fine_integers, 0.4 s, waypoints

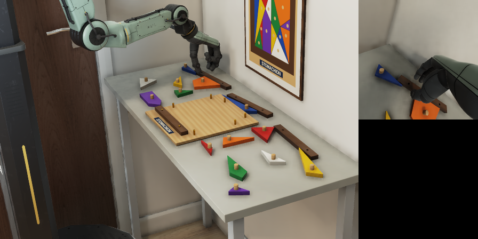R 630 102 40, -1 1 -100, 100 6 0, 32, tips 20 31 149, 31 82 150, 8 83 150, -13 48 80. Base. Camera -394 -1739 834, 40 81 -43, 88 -47 -6
62966,10244,3983,-21514,-22778,-18,3216,1967,3080,14899,3064,8159,15007,833,8255,14996,-1336,4835,7961,0,0,0

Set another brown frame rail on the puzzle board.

62921,10207,1883,-21516,-22787,-22,1840,1977,3849,14900,3065,7361,15009,831,7491,14997,-1338,4834,7973,0,0,0
